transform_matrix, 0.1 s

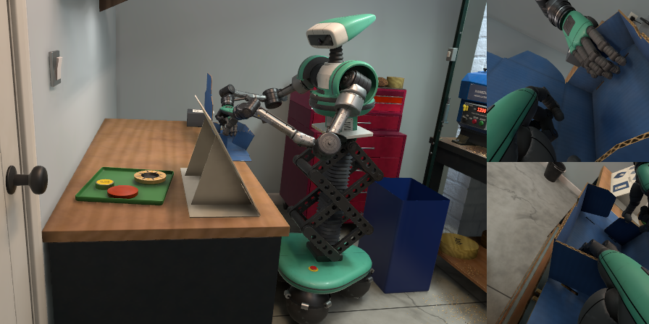R 479 -133 856, 0 5 -100, 3 100 5, 96, tips 15 -37 106, 21 129 107, 4 131 108, -12 131 105, -30 123 86. L 561 63 918, 47 -29 -83, -9 92 -37, 30, tips 16 -16 107, 16 -78 107, 6 -43 74, -10 -40 66, -21 -39 59. Base. Camera 854 1798 1303, -22 -93 -28, -98 20 8
right matrix: -1.000 0.029 0.000 0.479 0.029 0.999 0.045 -0.133 0.002 0.045 -0.999 0.856; gripper: 0.096; thumb: 0.015 -0.037 0.106; index: 0.021 0.129 0.107; middle: 0.004 0.131 0.108; ring: -0.012 0.131 0.105; little: -0.030 0.123 0.086
left matrix: -0.877 -0.092 0.472 0.561 -0.253 0.923 -0.291 0.063 -0.408 -0.375 -0.832 0.918; gripper: 0.030; thumb: 0.016 -0.016 0.107; index: 0.016 -0.078 0.107; middle: 0.006 -0.043 0.074; ring: -0.010 -0.040 0.066; little: -0.021 -0.039 0.059
base: 0.000 0.000 0.000

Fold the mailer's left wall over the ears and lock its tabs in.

right matrix: -1.000 0.029 0.000 0.492 0.029 0.999 0.043 -0.131 0.001 0.043 -0.999 0.847; thumb: 0.016 -0.037 0.106; index: 0.021 0.129 0.108; little: -0.031 0.124 0.084
left matrix: -0.878 -0.091 0.471 0.563 -0.254 0.921 -0.296 0.063 -0.406 -0.379 -0.831 0.914; gripper: 0.031; thumb: 0.017 -0.015 0.107; little: -0.021 -0.039 0.060
